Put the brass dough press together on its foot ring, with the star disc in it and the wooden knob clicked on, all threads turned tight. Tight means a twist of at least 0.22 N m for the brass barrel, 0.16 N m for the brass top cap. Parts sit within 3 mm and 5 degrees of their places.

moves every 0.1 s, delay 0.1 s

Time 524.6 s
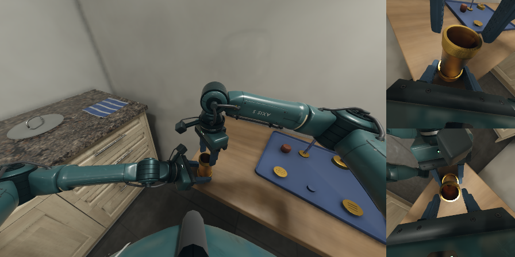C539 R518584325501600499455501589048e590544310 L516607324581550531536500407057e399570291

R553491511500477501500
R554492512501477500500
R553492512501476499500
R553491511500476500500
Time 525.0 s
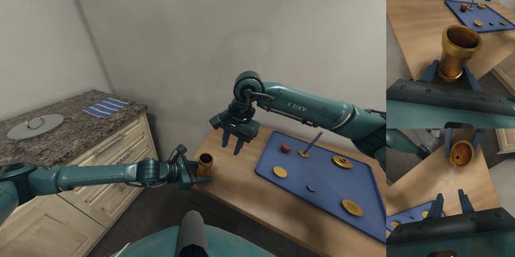C539 R538580329500600500429500570036e606542301 L516607324581550531536500407057e399570290

R554492511500476500500
R554492512500476500500
R553492512501477499500
R553492512501477499500
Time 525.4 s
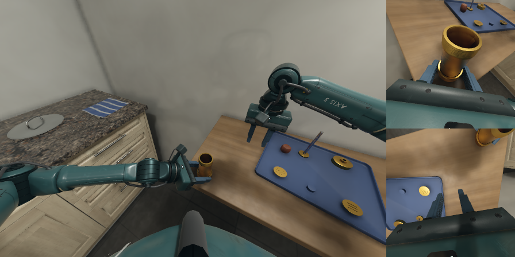C539 R561576334500600499409500541036e618541290 L516607324581550531536500407057e399570291

R554492511500476499500
R554491512500476500500
R554492512500476500500
R554492511500476499500
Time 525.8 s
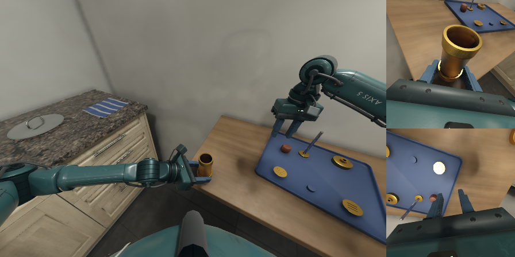C539 R583573339500600499400500509036e625540281 L516607324581550531536500407057e399570290

R553492511501476499500
R553492511501476500500
R554492512500476500500
R551494511500477499500
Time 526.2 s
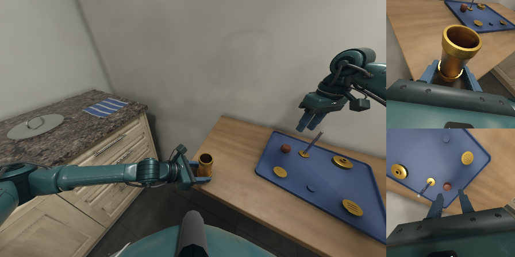C539 R606569344500600500403500474036e628539276 L516607324581550531536500407057e399570290

R547497510500477499500
R534505507500481499500
R518511504500485499500
R506511502501491499500
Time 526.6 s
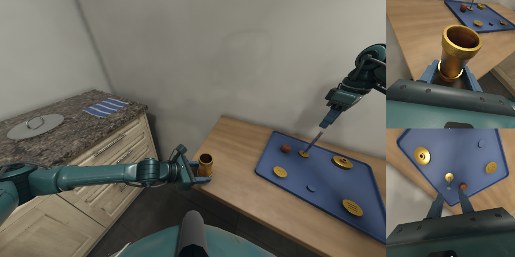C539 R625568348500600499416499446036e628537277 L516607324581550531536500407057e399570290

hold
R500501500500500500500
hold
hold
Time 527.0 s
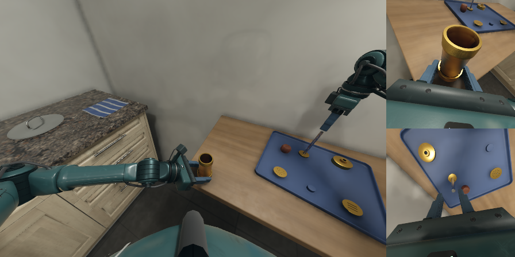C539 R626571348500600500420500440036e628538276 L516607324581550531536500407057e399570291

R498506497500500500492
R496512494500500500487
R497515494
R498516497
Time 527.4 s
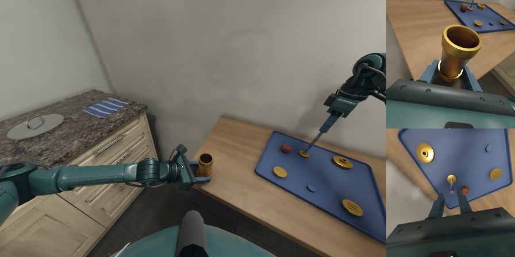C539 R626574347500600499420500440027e629539275 L516607324581550531536500407057e399570291

R499516499
R500516499
R500514500
R500513499
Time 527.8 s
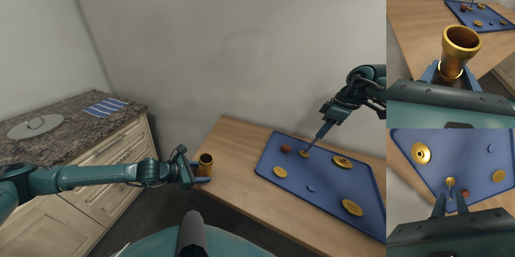C539 R625580346500600499420500440023e630541273 L516607324581550531536500407057e399570290

R500508500
hold
hold
R500500500500500500477
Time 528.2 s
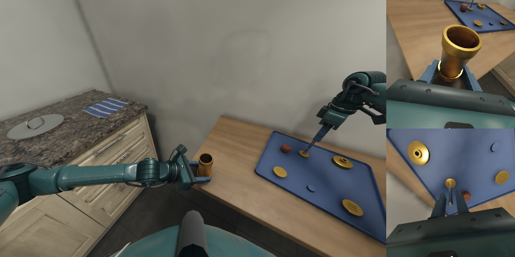C539 R625584346500600499420500440023e630542273 L516607324581550531536500407057e399570291

hold
hold
hold
hold
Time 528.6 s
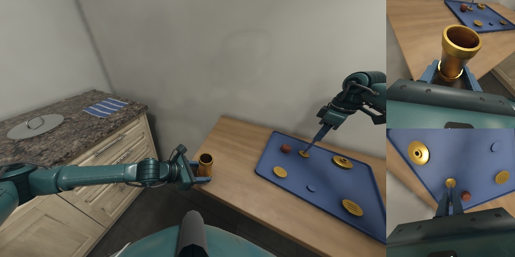C539 R625584346500600499420500440010e630542273 L516607324581550531536500407057e399570291

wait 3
R500491500500498500500
R499482500500494500500e500491502
R495474500500484500500
R489472498500473500500
